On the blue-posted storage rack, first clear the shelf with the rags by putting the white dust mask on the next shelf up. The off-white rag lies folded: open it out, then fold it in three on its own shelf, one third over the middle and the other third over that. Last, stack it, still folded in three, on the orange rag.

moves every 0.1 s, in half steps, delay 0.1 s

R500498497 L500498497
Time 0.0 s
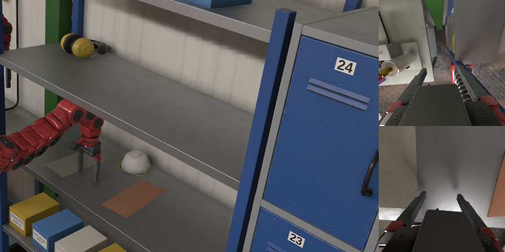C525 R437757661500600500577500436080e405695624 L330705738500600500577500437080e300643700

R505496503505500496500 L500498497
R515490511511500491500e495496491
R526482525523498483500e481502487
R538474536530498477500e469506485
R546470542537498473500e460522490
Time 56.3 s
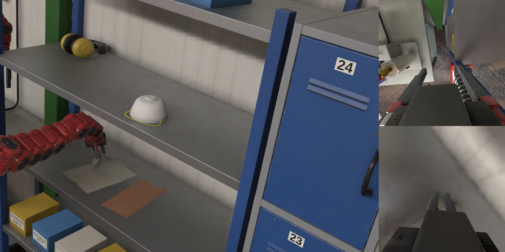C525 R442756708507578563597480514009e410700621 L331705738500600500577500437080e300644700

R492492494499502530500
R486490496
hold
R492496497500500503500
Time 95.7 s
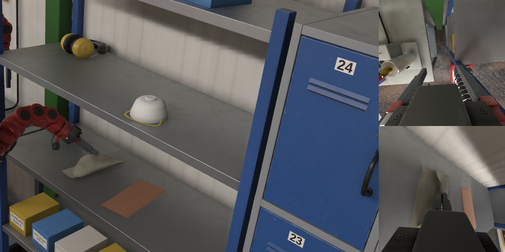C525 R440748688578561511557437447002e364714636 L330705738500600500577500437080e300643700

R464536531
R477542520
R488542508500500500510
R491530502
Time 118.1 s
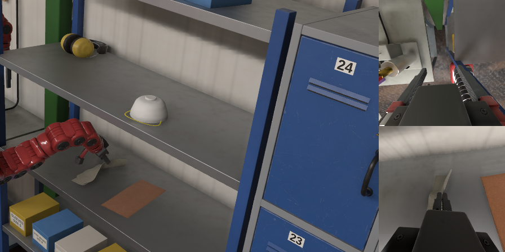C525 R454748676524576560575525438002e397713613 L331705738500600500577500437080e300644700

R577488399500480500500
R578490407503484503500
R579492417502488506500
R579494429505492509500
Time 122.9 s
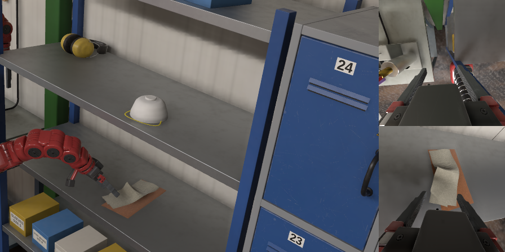C525 R463753632555578529564483425080e378714610 L331705738500600500577500437080e300644700

R507518481500492500500
R507506478500490500500
R507500478500488500500
R506498479500488500500
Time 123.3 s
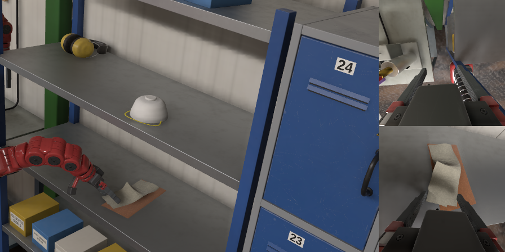C525 R465757630555578531566483427080e379717607 L331705738500600500577500437080e300644700

R506498479500486500500
R505496478500486500500
R505496478502488499500
R505496478502488499500
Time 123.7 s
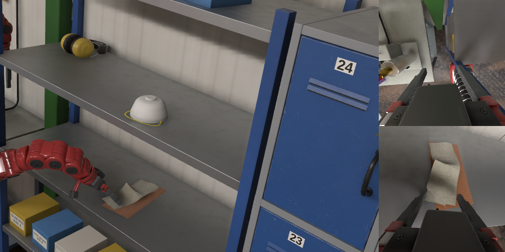C525 R466758628553578535571482432080e382718605 L331705738500600500577500437080e300644700

R504496480500488500500
R506496479500486500500
R509494479500486500500
R509494479500486500500
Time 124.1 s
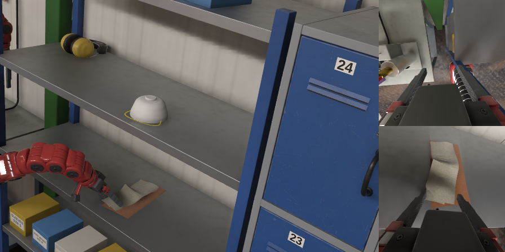C525 R466757625551577538575482436080e385719602 L331705738500600500577500437080e300644700

R509496479500488500500
R507496481500488500500
R507494481500488500500
R501484489500490500500
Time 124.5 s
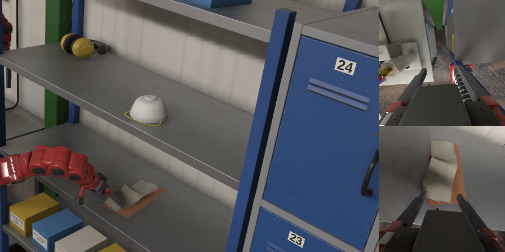C525 R468757622548577541579482441080e388719599 L331705738500600500577500437080e300644700

R496470495
R490454501
R490444503501500502496e505462522
R488446505503508503500e495452534
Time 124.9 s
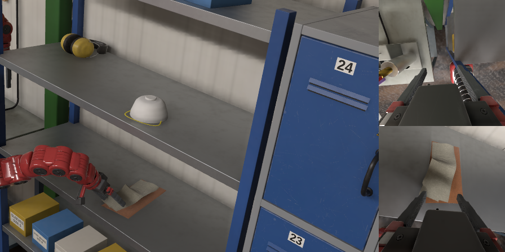C525 R468754621546577543581482445080e390718598 L331705738500600500577500437080e300644700

R484452506505518506490e481446543
R478458508509530511500e468448546
R472456511513540512494
R469454513515546514500
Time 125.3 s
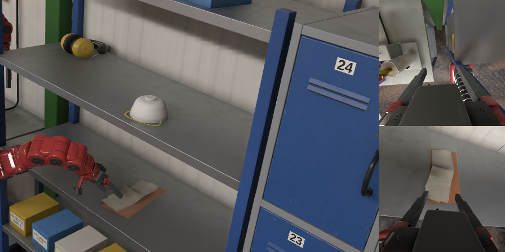C525 R466746622547578542578485439070e389711603 L331705738500600500577500437080e300644700

R468452512515548514496
R472458511513544512500
R477466507512538511500
R485478505
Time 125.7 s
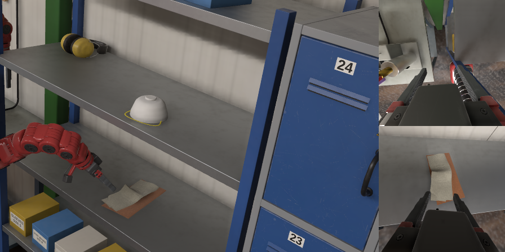C525 R461740624551578536562495422060e382705610 L331705738500600500577500437080e300644700

R491486502504514505500
hold
hold
hold
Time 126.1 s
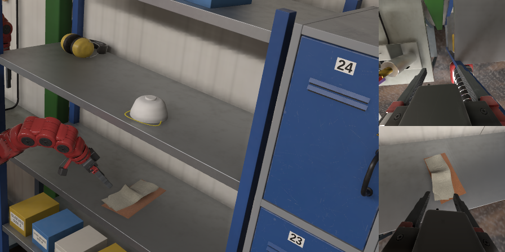C525 R459737625552579533553500415060e380703612 L331705738500600500577500437080e300644700

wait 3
R507500502502508499500
R513502510500520497500
R523508517500532497500
R528510523500542497497e493520522
